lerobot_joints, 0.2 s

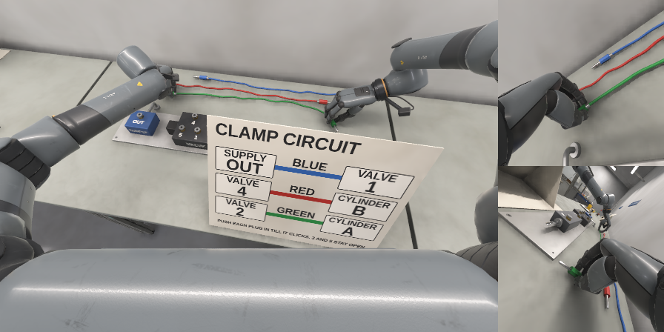R joints 89 52 -136 53 -159 -71 -122, 582 -288 21, 2 27 -96, 3 96 27, 8, tips 15 35 123, 25 61 125, 6 58 124, -13 42 59. L joints 43 53 -53 83 38 -52 48, 707 287 24, 3 4 -100, -100 -3 -3, 9, tips 17 -36 122, 25 -62 124, 6 -62 124, -14 -43 57. Torso joints 683. Base. Head 0 62. Camera 115 0 558, 47 0 -88, 0 -100 0
{"right_j1.pos": 89.1, "right_j2.pos": 52.3, "right_j3.pos": -136.2, "right_j4.pos": 53.1, "right_j5.pos": -159.4, "right_j6.pos": -70.5, "right_j7.pos": -122.4, "right_grip.pos": 9, "right_thumb_x.pos": 14.9, "right_thumb_y.pos": 34.9, "right_thumb_z.pos": 123.4, "right_index_x.pos": 24.7, "right_index_y.pos": 60.9, "right_index_z.pos": 125.2, "right_middle_x.pos": 5.6, "right_middle_y.pos": 58.5, "right_middle_z.pos": 124.3, "right_ring_x.pos": -13.4, "right_ring_y.pos": 41.7, "right_ring_z.pos": 59.2, "left_j1.pos": 43.4, "left_j2.pos": 52.7, "left_j3.pos": -53.1, "left_j4.pos": 82.7, "left_j5.pos": 37.6, "left_j6.pos": -51.9, "left_j7.pos": 47.6, "left_grip.pos": 9, "left_thumb_x.pos": 16.8, "left_thumb_y.pos": -36.2, "left_thumb_z.pos": 122.2, "left_index_x.pos": 24.9, "left_index_y.pos": -61.8, "left_index_z.pos": 124.0, "left_middle_x.pos": 5.6, "left_middle_y.pos": -61.7, "left_middle_z.pos": 123.9, "left_ring_x.pos": -13.6, "left_ring_y.pos": -43.2, "left_ring_z.pos": 56.7, "t1.pos": 682.8, "forward.pos": 0.0, "left.pos": 0.0, "turn_left.pos": 0.0, "pan.pos": 0.0, "tilt.pos": 61.9}

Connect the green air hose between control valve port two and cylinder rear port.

{"right_j1.pos": 89.0, "right_j2.pos": 52.1, "right_j3.pos": -136.1, "right_j4.pos": 52.8, "right_j5.pos": -159.4, "right_j6.pos": -70.6, "right_j7.pos": -122.3, "right_grip.pos": 29, "right_thumb_x.pos": 16.9, "right_thumb_y.pos": 23.9, "right_thumb_z.pos": 123.4, "right_index_x.pos": 25.8, "right_index_y.pos": 69.9, "right_index_z.pos": 124.2, "right_middle_x.pos": 5.6, "right_middle_y.pos": 69.5, "right_middle_z.pos": 124.3, "right_ring_x.pos": -13.4, "right_ring_y.pos": 40.7, "right_ring_z.pos": 65.2, "left_j1.pos": 43.5, "left_j2.pos": 52.6, "left_j3.pos": -53.1, "left_j4.pos": 82.7, "left_j5.pos": 37.6, "left_j6.pos": -51.9, "left_j7.pos": 47.6, "left_grip.pos": 0, "left_thumb_x.pos": 19.3, "left_thumb_y.pos": -58.6, "left_thumb_z.pos": 113.0, "left_index_x.pos": 23.9, "left_index_y.pos": -48.4, "left_index_z.pos": 119.1, "left_middle_x.pos": 5.6, "left_middle_y.pos": -50.0, "left_middle_z.pos": 118.8, "left_ring_x.pos": -13.5, "left_ring_y.pos": -43.3, "left_ring_z.pos": 56.7, "t1.pos": 682.8, "forward.pos": 0.0, "left.pos": 0.0, "turn_left.pos": 0.0, "pan.pos": 0.0, "tilt.pos": 61.9}
